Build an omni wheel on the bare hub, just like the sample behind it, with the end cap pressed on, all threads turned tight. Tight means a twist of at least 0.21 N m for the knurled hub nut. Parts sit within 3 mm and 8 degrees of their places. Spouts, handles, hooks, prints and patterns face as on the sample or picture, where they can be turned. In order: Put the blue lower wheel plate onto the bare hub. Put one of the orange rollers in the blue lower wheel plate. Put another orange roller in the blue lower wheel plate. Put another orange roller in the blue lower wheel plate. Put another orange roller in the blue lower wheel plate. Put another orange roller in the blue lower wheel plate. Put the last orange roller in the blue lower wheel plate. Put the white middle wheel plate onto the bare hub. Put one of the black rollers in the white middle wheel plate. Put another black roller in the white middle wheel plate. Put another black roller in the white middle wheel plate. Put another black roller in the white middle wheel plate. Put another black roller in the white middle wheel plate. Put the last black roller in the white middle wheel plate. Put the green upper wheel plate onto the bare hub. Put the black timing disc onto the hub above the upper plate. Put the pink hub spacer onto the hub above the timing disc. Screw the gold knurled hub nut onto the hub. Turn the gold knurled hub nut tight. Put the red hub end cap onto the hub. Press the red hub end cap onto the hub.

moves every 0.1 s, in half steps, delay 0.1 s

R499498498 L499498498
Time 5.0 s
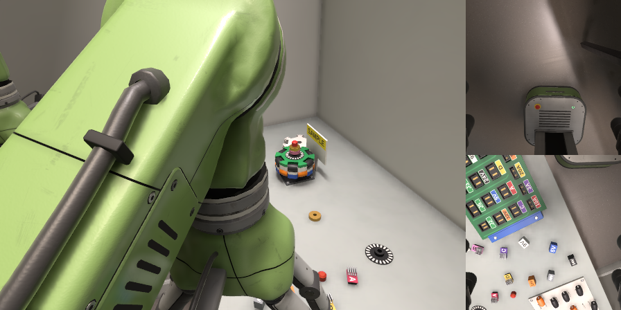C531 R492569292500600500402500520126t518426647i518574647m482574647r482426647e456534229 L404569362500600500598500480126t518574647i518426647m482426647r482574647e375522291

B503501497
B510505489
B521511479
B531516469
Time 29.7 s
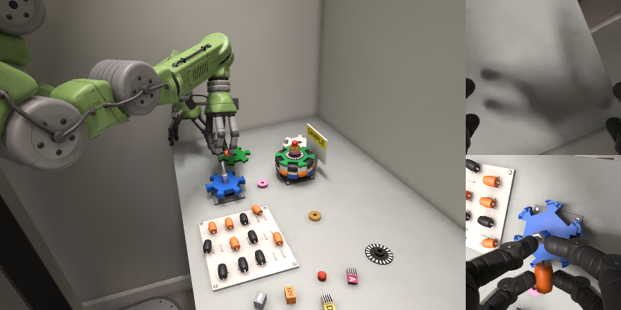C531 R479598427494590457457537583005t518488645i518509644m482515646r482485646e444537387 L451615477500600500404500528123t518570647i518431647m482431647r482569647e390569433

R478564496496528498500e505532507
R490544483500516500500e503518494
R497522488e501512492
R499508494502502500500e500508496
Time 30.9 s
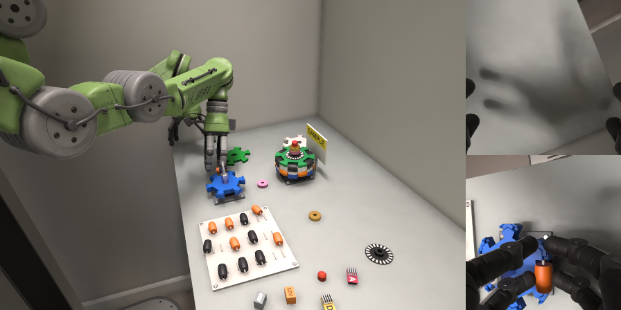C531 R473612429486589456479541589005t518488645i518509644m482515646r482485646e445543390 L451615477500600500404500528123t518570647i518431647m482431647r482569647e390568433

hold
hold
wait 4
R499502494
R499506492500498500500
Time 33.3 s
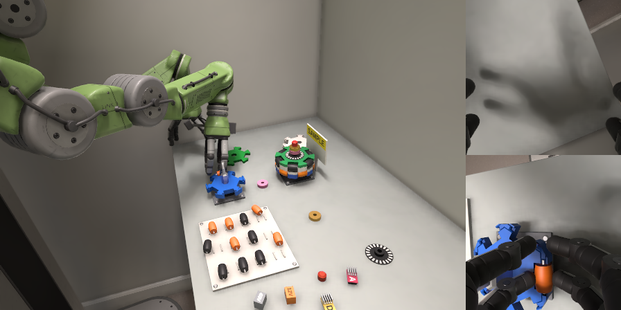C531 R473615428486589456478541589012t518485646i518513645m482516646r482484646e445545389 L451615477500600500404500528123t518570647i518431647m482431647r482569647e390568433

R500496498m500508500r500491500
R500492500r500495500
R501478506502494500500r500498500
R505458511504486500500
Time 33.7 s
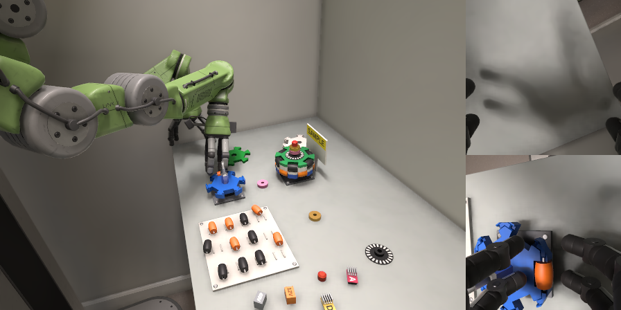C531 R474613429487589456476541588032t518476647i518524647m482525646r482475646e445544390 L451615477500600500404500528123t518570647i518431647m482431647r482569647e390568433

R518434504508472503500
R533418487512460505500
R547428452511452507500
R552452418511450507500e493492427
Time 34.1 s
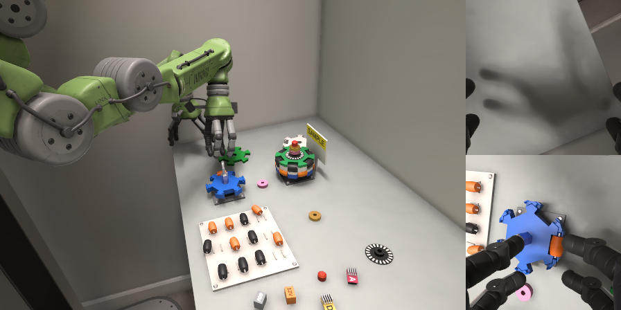C531 R479599429494592460456534583033t518476647i518525647m482525646r482475646e445537388 L451615477500600499404500528123t518570647i518431647m482431647r482569647e390568433

R553474400511448509500e490510415 Le500498500
R552490392509448511500
R548506390507448511500
R546516392505448511500e487528424
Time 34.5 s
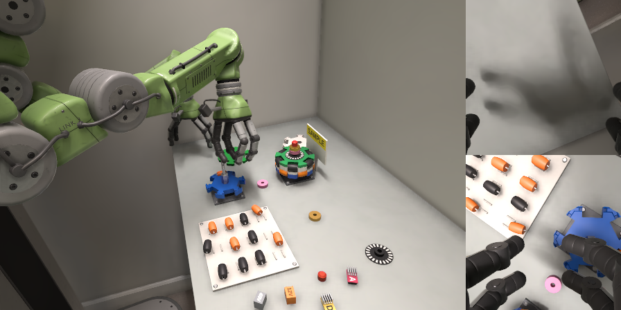C531 R492595404502595469422521559033t518476647i518525647m482525646r482475646e441538365 L451615477500600499404500528123t518570647i518431647m482431647r482569647e390568433

R546522394505448512500e488540433 Le502502500
R544528394505448512500
R542534393503448512500
R538542397501450514500
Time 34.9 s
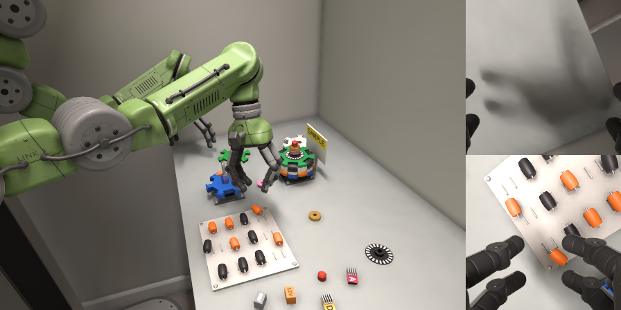C531 R501600385504597474405512529033t518476647i518525647m482525646r482475646e439544354 L451615477500600499404500528123t518570647i518431647m482431647r482569647e390568433

R535550407501452514500
R529556420499454512500
R519552447499464508500
R508540475500478504500
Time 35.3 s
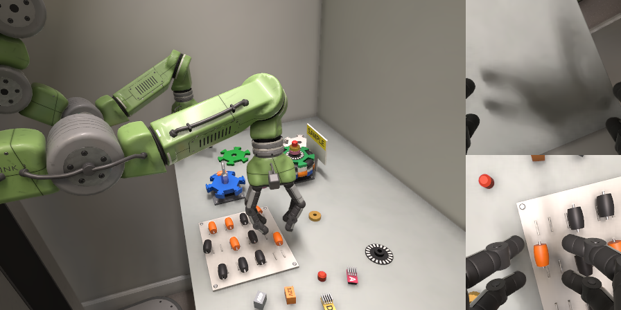C531 R509612365503597476400501492033t518476647i518525647m482525646r482475646e438549345 L451615477500600500404500528123t518570647i518431647m482431647r482569647e390568433

R501520490498490502500
hold
R498500500
Re498530498
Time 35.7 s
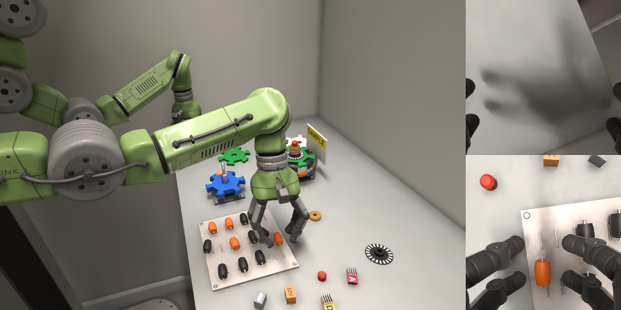C531 R509615364503597475401500487033t518476647i518525647m482525646r482475646e438550345 L451615477500600500404500528123t518570647i518431647m482431647r482569647e390568433

hold
Re498518498
hold
hold
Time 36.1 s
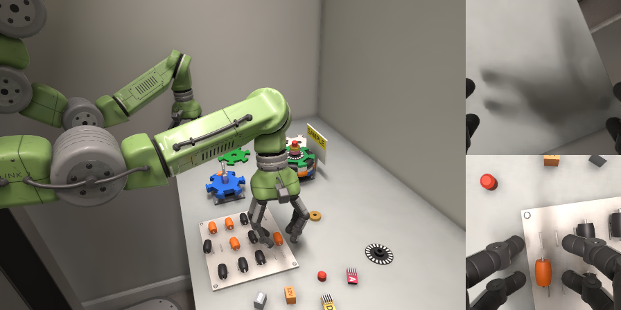C531 R509615364503597476401500487033t518476647i518525647m482525646r482475646e438553345 L451615477500600500404500528123t518570647i518431647m482431647r482569647e390568433

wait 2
R498498500
R498498502
hold
R498500500
hold
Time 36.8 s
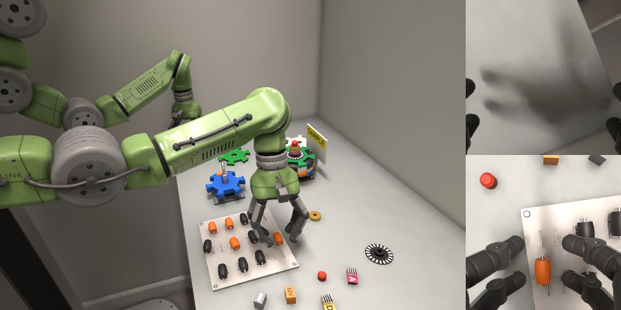C531 R509615364503597475401500487033t518476647i518525647m482525646r482475646e438553345 L451615477500600500404500528123t518570647i518431647m482431647r482569647e390568433

hold
R500512500502498500500t500506500i500494500m500495500r500505500
R500526500t500511500i500489500m500489500r500510500
R500524498t500512500i500488500m500488500r500511500
R500512498500500498500t500505500i500494500m500493500r500510500
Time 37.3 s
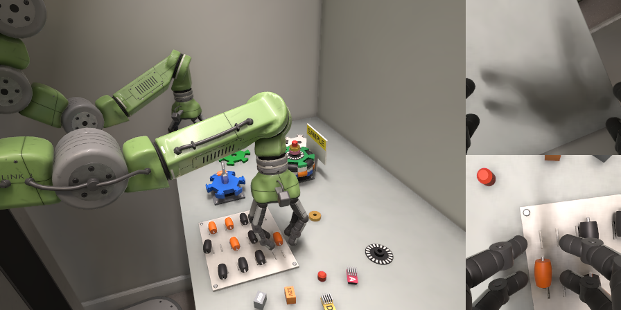C531 R509619364503597476401500486019t518483647i518518647m482519647r482481646e438555345 L451615477500600500404500528123t518570647i518431647m482431647r482569647e390568433

Rt500503500i500495500m500495500r500505500
Rt500502499i500497499m500497499r500502499
Rt500505498i500493497m500493497r500506497
Rm500493497
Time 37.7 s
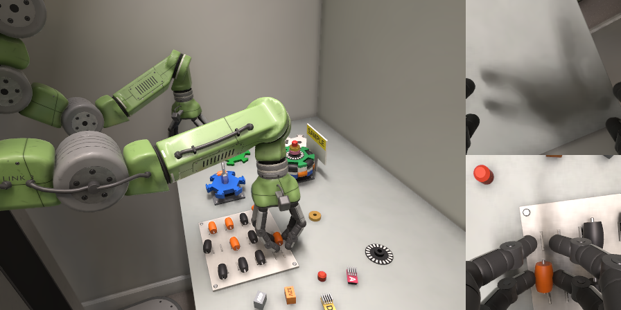C531 R510620364504597476401500486008t518488646i518512647m482515647r482484647e438555345 L451615477500600500404500528123t518570647i518431647m482431647r482569647e390568433

hold
hold
R498496500
R498492502
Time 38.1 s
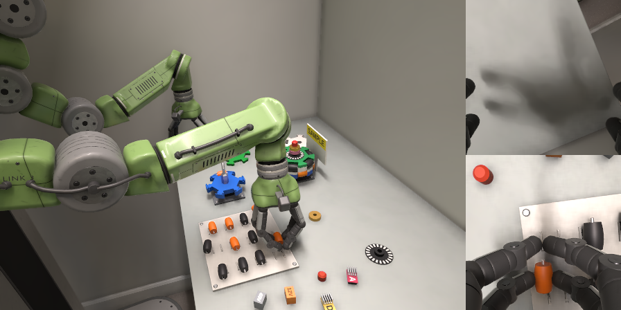C531 R510620364504597476401500486000t518492645i518507644m482515646r482485646e438555345 L451615477500600500404500528123t518570647i518431647m482431647r482569647e390568433

R497480508500496502500
R494468520499492506500
R487464549497484510500
R481466581495476516500
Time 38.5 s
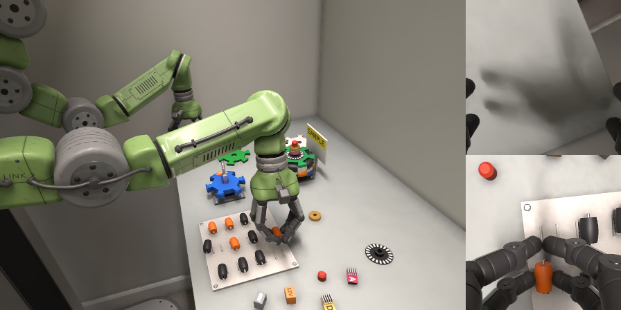C531 R509615368502597476402497482000t518492645i518507644m482515646r482485646e440552348 L451615477500600500404500528123t518570647i518431647m482431647r482569647e390568433

R475470602494472520500
R472474608494470520500
R472478610494468520500
R472480610492468519500
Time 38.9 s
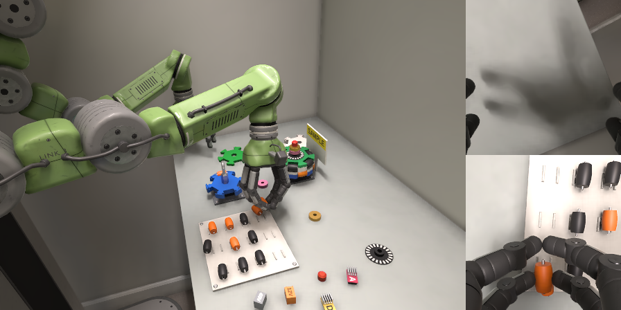C531 R504610387495596471408485464000t518492645i518507644m482515646r482485646e446546358 L451615477500600500404500528123t518570647i518431647m482431647r482569647e390568433

R470484612492470519500
R468490610490470517500
R469500602491472515500
R470510588493474513500
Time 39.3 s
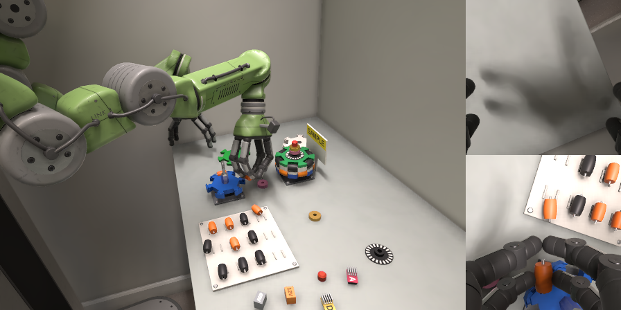C531 R497606411489592462422468446000t518492645i518507644m482515646r482485646e454536378 L451615477500600500404500528123t518570647i518431647m482431647r482569647e390568433

R477522550495482510500
R487530513498490504500
R496522496
hold
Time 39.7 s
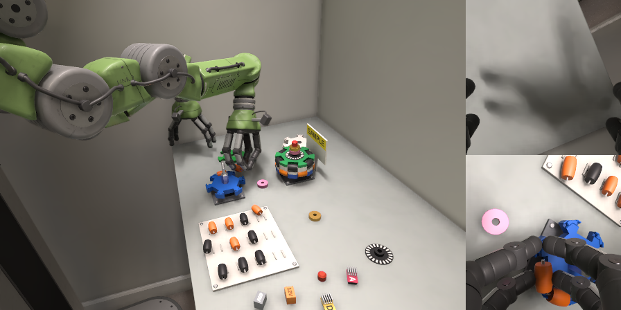C531 R492611423488588454434459438000t518492645i518507644m482515646r482485646e456534391 L451615477500600500404500528123t518570647i518431647m482431647r482569647e390568433

R500500496502500500500
hold
Re495530491
hold
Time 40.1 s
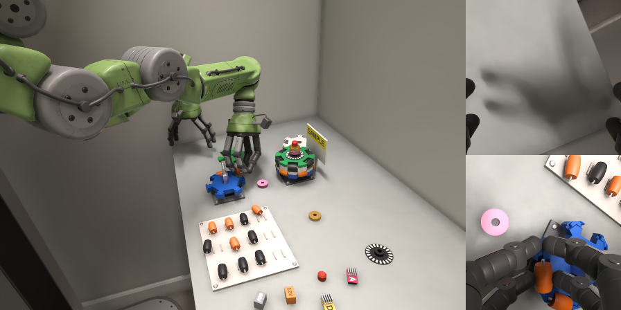C531 R493612423488588455434459437000t518492645i518507644m482515646r482485646e456535391 L451615477500600500404500528123t518570647i518431647m482431647r482569647e390568433

hold
hold
R496502496
R494506495
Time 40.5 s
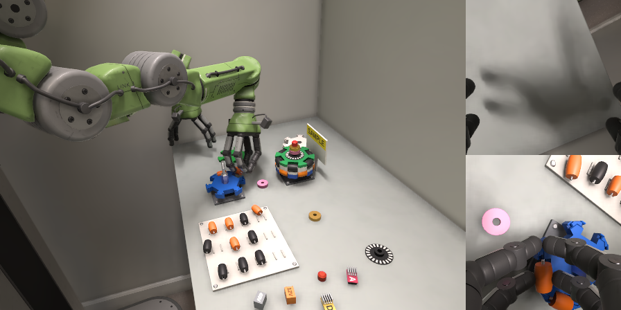C531 R493612423488589455434459437000t518492645i518507644m482515646r482485646e456536391 L451615477500600500404500528123t518570647i518431647m482431647r482569647e390568433

R496510496
R498510496
hold
hold
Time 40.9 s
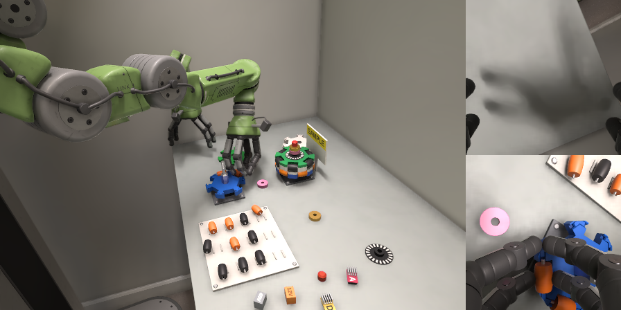C531 R492614423488588455434459437000t518492645i518507644m482515646r482485646e456538391 L451615477500600500404500528123t518570647i518431647m482431647r482569647e390568433

hold
hold
hold
R498498496
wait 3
Rt500499500i500501500m500495498r500505498
R498500498t500493501i500508501m500501499r500499499
Rt500486501i500515502m500507500r500493500
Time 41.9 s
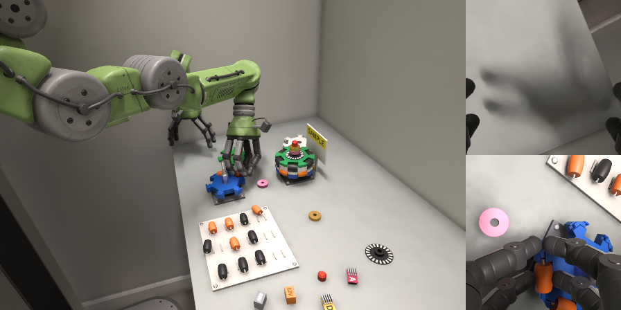C531 R492614423488588455434459437003t518490645i518509644m482515646r482484646e456538391 L451615477500600500404500528123t518570647i518431647m482431647r482569647e390568433

Rt500486501i500516502m500509500r500491500
R498496498t500490501m500509501r500492501
R500492498m500505501
R510484501502502498500m500502500
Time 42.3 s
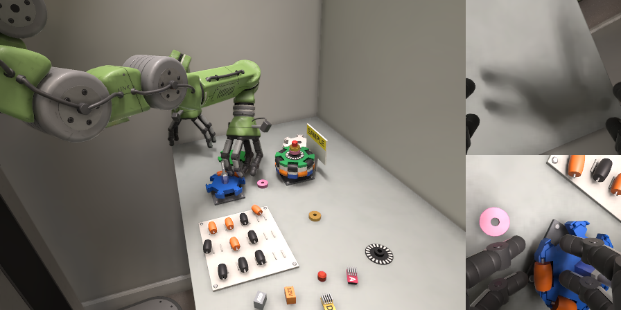C531 R492614423488589455434459437031t518476646i518523646m482523646r482476646e456538391 L451615477500600500404500528123t518570647i518431647m482431647r482569647e390568433

R524474500507506495500e507506493 Le502498502
R541474472511510487500
R550478436516514481500
R543484407518516480500
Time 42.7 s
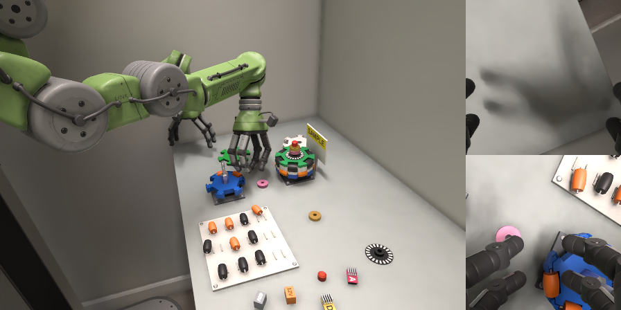C531 R501609418493593463426471439033t518475647i518524646m482524646r482475647e455542382 L451615477500600499404500528123t518570647i518431647m482431647r482569647e390568433

R528492392516516477500
R510508390514516477500
R496522393514516475500
R483530418512514479500
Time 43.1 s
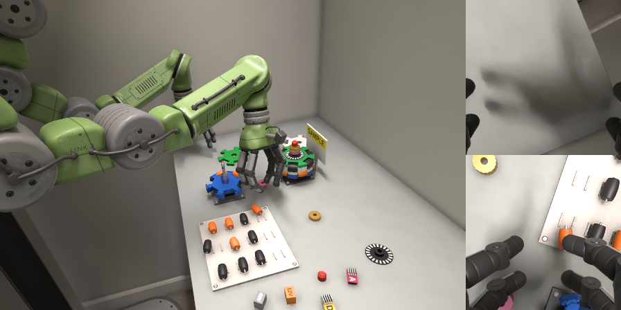C531 R505610398504597474417489445033t518475647i518525646m482524646r482475647e447552365 L451615477500600499404500528123t518570647i518431647m482431647r482569647e390568433

R474530451507510485500
R480522478503506492500
hold
hold
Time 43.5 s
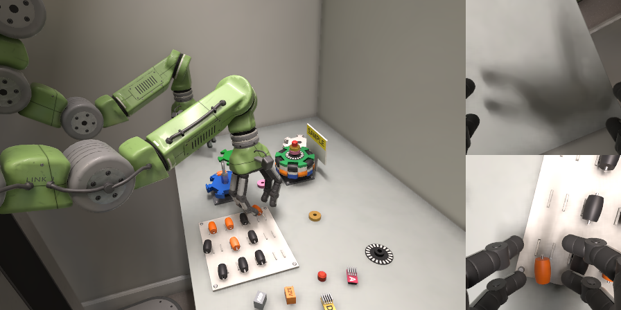C531 R501615389512597479413500451033t518475647i518525646m482524646r482475647e436562352 L451615477500600500404500528123t518570647i518431647m482431647r482569647e390568433

hold
hold
hold
R498514498t500504500i500497500m500497500r500504500
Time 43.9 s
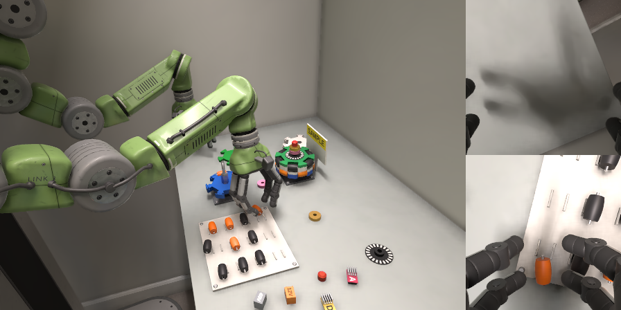C531 R501615389512597479413500451033t518475647i518525646m482524646r482475647e436562352 L451615477500600500404500528123t518570647i518431647m482431647r482569647e390568433

R500528498500498500500t500509500i500492500m500492500r500509500
R500522498t500512500i500489500m500489500r500512500
R500512498t500503500i500495500m500495500r500505500
Rt500504498i500494498m500494498r500507497
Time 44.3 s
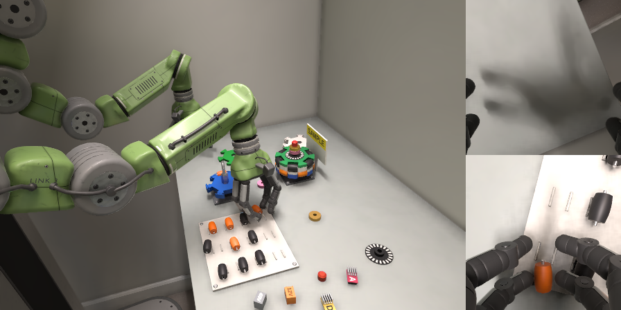C531 R501620389512597479413500450015t518485647i518516646m482516647r482484647e436563352 L451615477500600500404500528123t518570647i518431647m482431647r482569647e390568433

Rt500504498i500494498m500494498r500507497
Rm500493498
hold
hold
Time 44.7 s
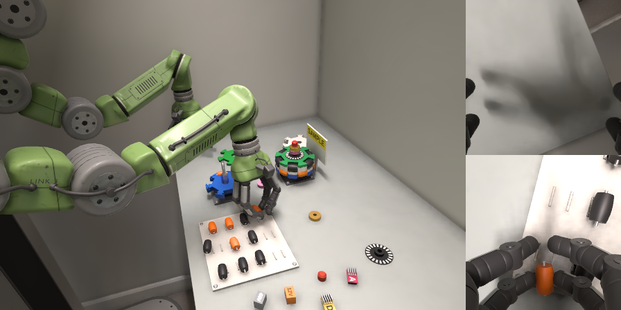C531 R501620389512597479413500450005t518489645i518510645m482516646r482486646e436564352 L451615477500600500404500528123t518570647i518431647m482431647r482569647e390568433

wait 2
R498500500
hold
R500500500
hold
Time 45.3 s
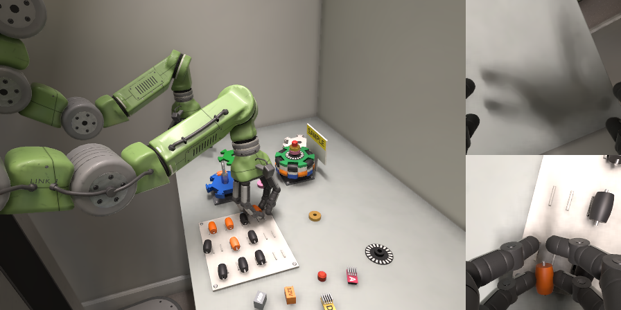C531 R501620389512597479413500450005t518489645i518510644m482516646r482486646e436564352 L451615477500600500404500528123t518570647i518431647m482431647r482569647e390568433

hold
hold
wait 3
R498496500
R498490500500500498500
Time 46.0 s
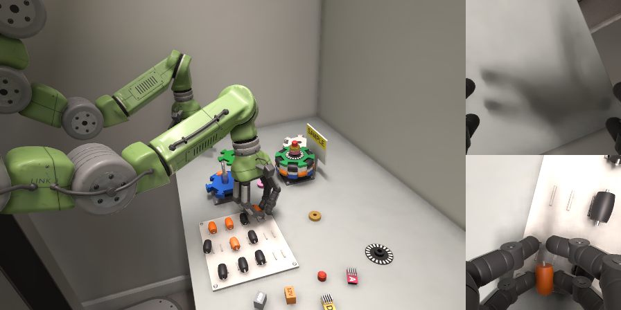C531 R501620389512597479413500450005t518489645i518510644m482516646r482486646e436564352 L451615477500600500404500528123t518570647i518431647m482431647r482569647e390568433

R492478501502498496500
R482466504505496494500
R455458514509490485500
R425456525514484477500
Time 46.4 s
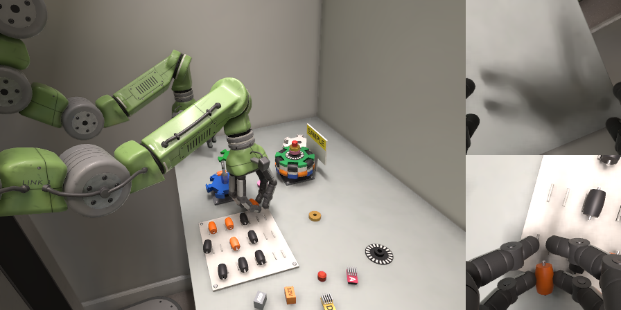C531 R499614390517597482415505448005t518489645i518510644m482516646r482486646e433563350 L451615477500600500404500528123t518570647i518431647m482431647r482569647e390568433

R406460536518482474500
R402470541520482474500
R408488542520482476500
R424508541518484480500
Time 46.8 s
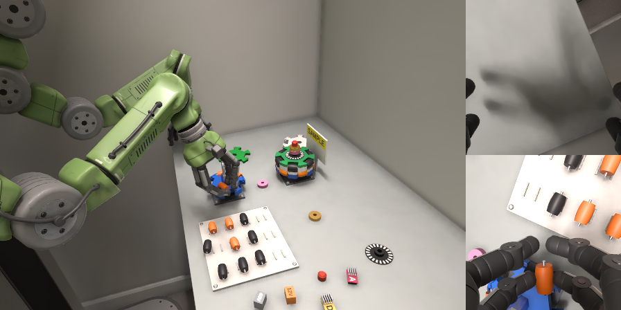C531 R477607400539592501428531439005t518489645i518510644m482516646r482486646e415568335 L451615477500600500404500528123t518570647i518431647m482431647r482569647e390568433

R459524528513488485500
R493530513509492493500
R504520504
hold
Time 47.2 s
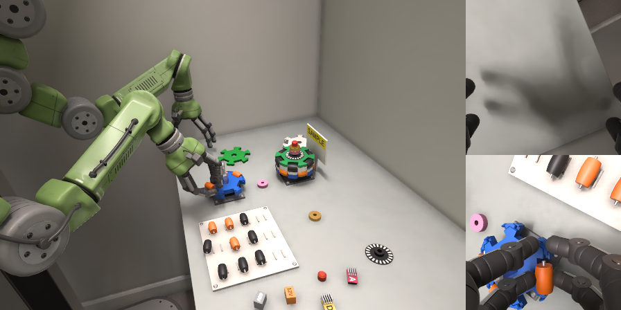C531 R473612405545589509434540437005t518489645i518510644m482516646r482486646e413571330 L451615477500600500404500528123t518570647i518431647m482431647r482569647e390568433

hold
hold
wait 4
R502504500
R504508500500502500500
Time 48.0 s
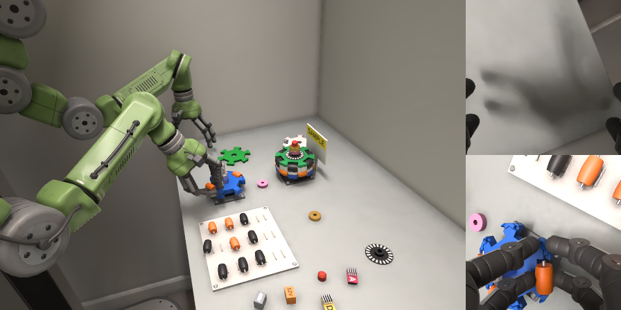C531 R473612405545589509434540437005t518489645i518510644m482516646r482486646e413571330 L451615477500600500404500528123t518570647i518431647m482431647r482569647e390568433

R502510500
R498510500
R498506498
hold
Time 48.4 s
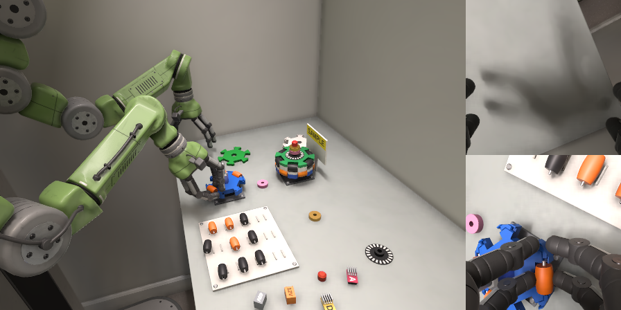C531 R474614405545589509433540437005t518489645i518510644m482516646r482486646e413571331 L451615477500600500404500528123t518570647i518431647m482431647r482569647e390568433

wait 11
R498500500t500499500i500501500m500495498r500505498
Rt500494501i500506501m500501499r500499500
Rt500488502i500512502m500507500r500492501
Rt500488502i500513502m500508501r500490501
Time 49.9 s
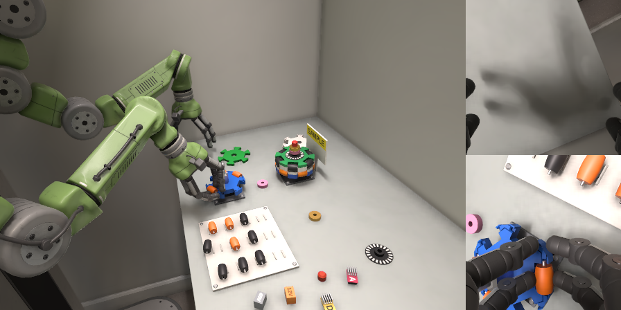C531 R474614405545589509433540437008t518488645i518511645m482516646r482485646e413571331 L451615477500600500404500528123t518570647i518431647m482431647r482569647e390568433

R498498498m500508501
R496494496t500496500m500504500
R493482489502502504500m500502500
R494474479503506510500
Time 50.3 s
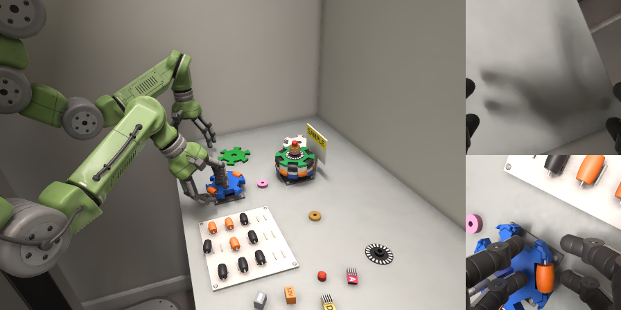C531 R474614405545589509433540437031t518476647i518523646m482524647r482476647e413571330 L451615477500600500404500528123t518570647i518431647m482431647r482569647e390568433

R504478460504512520500
R515488441505518529500
R522496434507520533500
R526500434509520533500
